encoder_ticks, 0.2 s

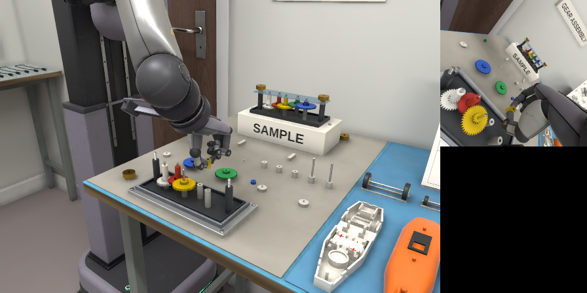R joints 116 21 -9 80 -136 58 37, 483 -226 68, 1 5 -100, 3 100 5, 1, tips 15 28 90, 15 47 92, 6 37 54, -9 36 48. Torso joints 790. Base. Camera 822 -649 342, -55 73 -40, 80 60 0
3364,2283,1946,2960,502,2713,2465,1,15,28,90,15,47,92,6,37,54,-9,36,48,790,0,0,2048

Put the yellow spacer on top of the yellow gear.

3400,2325,1904,3000,476,2746,2416,0,15,32,89,16,44,90,5,38,54,-9,36,48,790,0,0,2048
